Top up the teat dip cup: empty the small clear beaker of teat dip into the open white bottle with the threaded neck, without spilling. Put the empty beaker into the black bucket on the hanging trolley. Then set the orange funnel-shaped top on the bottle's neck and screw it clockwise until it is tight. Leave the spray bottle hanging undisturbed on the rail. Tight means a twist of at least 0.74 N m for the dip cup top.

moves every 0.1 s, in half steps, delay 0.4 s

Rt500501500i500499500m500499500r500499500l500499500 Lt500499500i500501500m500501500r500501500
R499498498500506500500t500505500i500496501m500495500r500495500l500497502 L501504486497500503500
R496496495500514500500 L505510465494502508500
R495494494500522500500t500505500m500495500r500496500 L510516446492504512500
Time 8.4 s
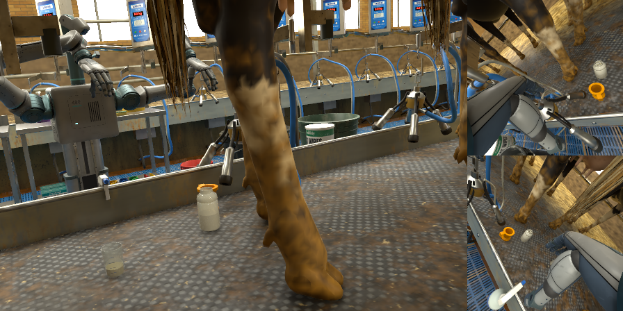C512 R375507628501600500580500440093t515490622i521603619m504605623r487605619l472601598e272476619 L462513677500600501420500560093t515510622i521397619m504395623r487394619l472398598e435514765

R494492492500528500500t500504500m500495500r500496500l500498501 L513522430489504514500
R491490492500534500500t500504500r500496500l500497502 L513526417484504515500
R488490489501536502500t500501500i500503499m500499500 L513528409481502515500
R488490489501538502500t500509501i500498501m500498500 L514530406481502515500
R486490489500540500500t500501500i500499501m500499500 L514534403481504515500
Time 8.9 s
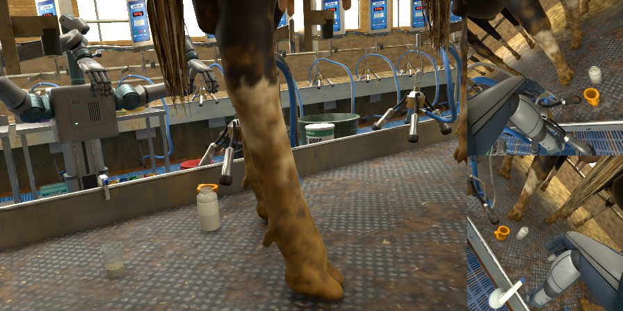C512 R374506627501600500570500428088t515496622i521600620m504599623r488599620l472598600e273473621 L463516666492600495421497562093t515509622i521398619m504396623r487395619l472398598e436509762

R486492489500538500500 L515536402480502514500
R486494489500538500500i500497501 L514536403482502512500l500501500
R484492490500538500500t500504500i500498500m500498500 L514534403482502512500e511490437
R483492488500538500500t501512500i500495501m500496500 L515534405480500514500
R483494488498538501500t500499500i500498500m500501500 L514536403480500514500
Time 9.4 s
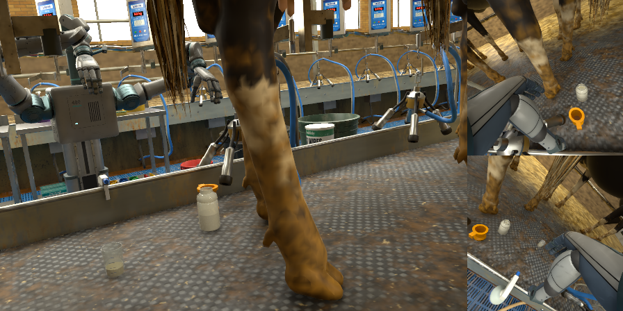C512 R371503624501600501540501408082t515501622i521599620m504596623r488596620l472596602e275467626 L466524640478596480424496565093t515509622i521398619m504396623r487395619l472398598e439500750

R483494488498538501500m500502500 L514534406480500511500
R481494490501538502500i500501500 L514532406480500511500
R480496488501538502500 L513530409482500510500
R478496489498538501500 L513530417484500508500e499530426
R478496489498536501500 L511526429486500509500
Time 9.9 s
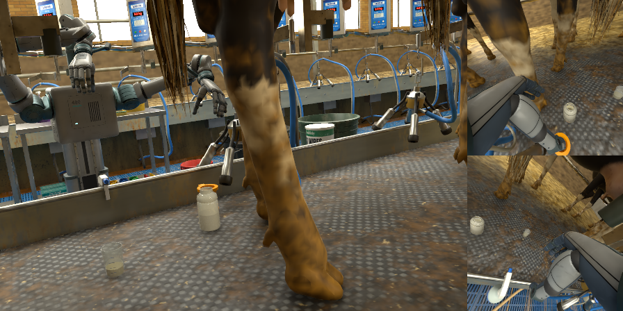C512 R366501621501600501505500400078t515503622i521595621m504595623r488596620l472595602e278461631 L469534614466588466425497567093t515509622i521398619m504396623r487395619l472399598e441498731

R481496490498532501500 L511520444488500507500
R482498491498528501500 L507514455488500505500
R486500493498522501500 L504510473
R488500495500518500500 L500504487
R492498496500512500500 L500500497
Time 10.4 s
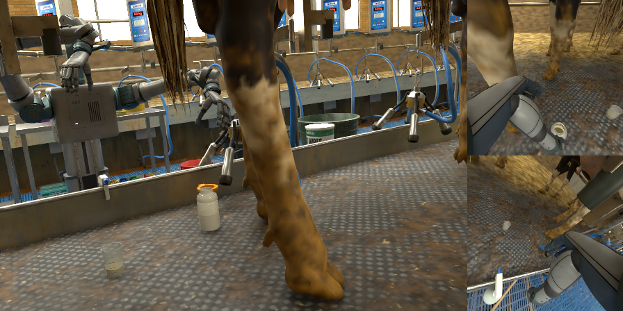C512 R361500618501600500471500404082t515500622i521596621m504596623r488596620l472595602e280457636 L472540593459579455426500568093t515509622i521398619m504396623r487395619l472399598e439504712

hold
hold
hold
R503512495493500495500
R507526489486502489500
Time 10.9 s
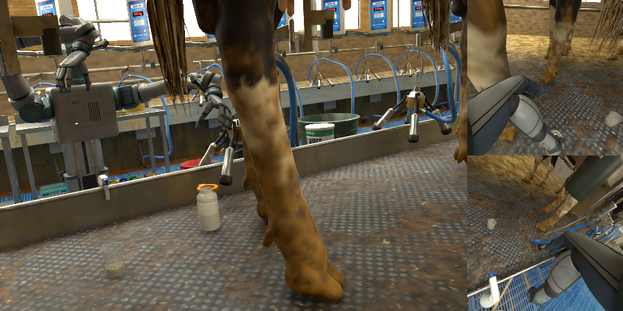C512 R358500616501600500457500410082t515499622i521596621m504596623r488596620l472595602e281456638 L472541589458578453426501568093t515509622i521398619m504396623r487395619l472399598e439506708

R507536484480502485500
R509540480478502482500e491526466
R511548478474502477500
R511550476473502476500
R513552474471500474500
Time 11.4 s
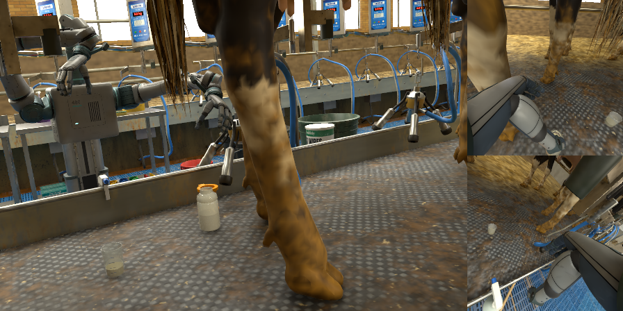C512 R359505614507599491456495410082t515499622i521596621m504596623r488596620l472595602e280458635 L472541589458578453426501568093t515509622i521398619m504396623r487395619l472399598e439506708

R514552473471500474500
R513552471473500473500
R513554469473498473500
R515554467473496473500
R515554465474496472500
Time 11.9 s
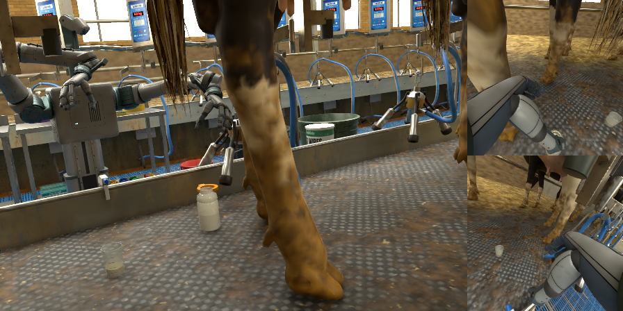C512 R363518606529589465453482414082t515499622i521596621m504596623r488596620l472595602e278466626 L472541589458578453426501568093t515509622i521398619m504396623r487395619l472399598e439506708

R515552462476494471500
R514550457479490471500
R513550453480484470500
R514544450484480471500
R513536446490474475500e457560466 L500500500
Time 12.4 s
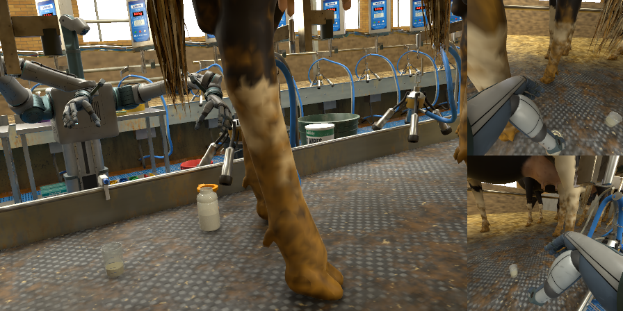C512 R368531596551568447450474418082t515499622i521596621m504596623r488596620l472595602e281473620 L472541589458578453426501568093t515509622i521398619m504396623r487395619l472399598e439506708

R512526439495470478500
R516522425500470482500
R521520408504474486500
R524520397508482491500
R529520393511490494500
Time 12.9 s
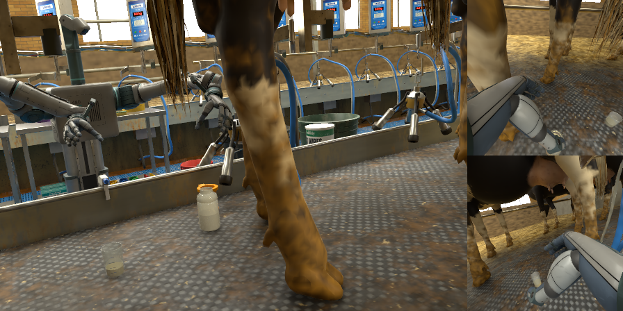C512 R373541582576546454461475411082t515499622i521596621m504596623r488596620l472595602e273487611 L472542589458578453426501568093t515509622i521398619m504396623r487395619l472399598e439506708

R532518391510496497500
R533514392510502500500
R533512392513508503500
R535512394514510504500e565516491
R534510397512512505500
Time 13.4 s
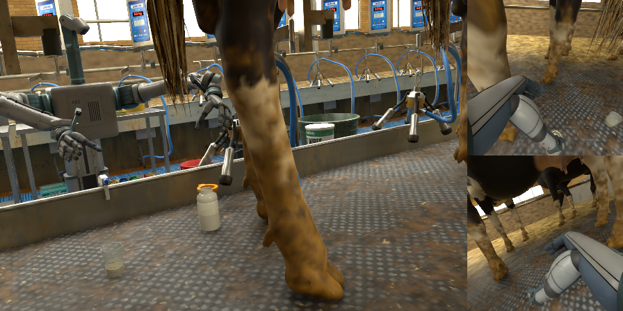C512 R381547556585542469473484405082t515499622i521596621m504596623r488596620l472595602e270498608 L472541589458578453426501568093t515509622i521398619m504396623r487395619l472399598e439506709

R534510400512514505500
R532504412511514504500
R527502426508512504500
R522500441507510505500
R516498456505508503500
